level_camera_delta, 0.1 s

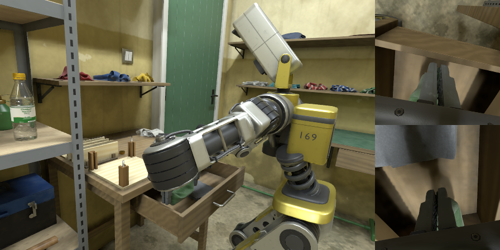R 48 414 790, -16 96 -22, 81 0 -59, 4. L -49 416 658, 4 100 4, -81 0 59, 4. Base. Camera 1182, 1 22 98, 100 -6 0

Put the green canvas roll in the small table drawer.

R500526501500500500499 L500526500500500500498 B500500500
